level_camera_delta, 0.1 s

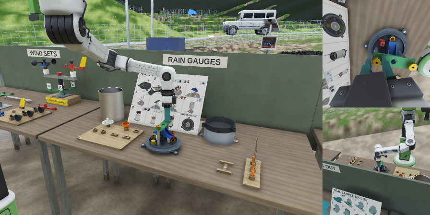R 32 417 1051, 0 100 0, -7 0 -100, 32. Base. Camera 548, 0 33 95, 100 0 0

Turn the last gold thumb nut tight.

R500500500500445500500 B500500500
